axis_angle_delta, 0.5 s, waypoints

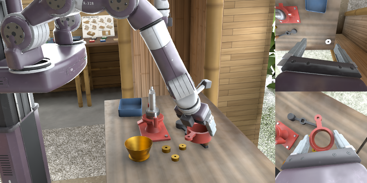R 574 -139 121, 32 47 -82, 82 -58 -1, 80. L 455 319 318, 0 0 -100, 0 100 0, 94. Base. Camera 453 -956 552, -9 93 -35, 100 8 -5

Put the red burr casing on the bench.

right position: 2.3 -3.0 -7.9; rotation: -0.04 0.01 -1.00 13.3; gripper: 6.9
left position: 0.0 0.0 0.0; rotation: -0.66 0.75 0.04 0.1
base: 0.0 0.0 0.0
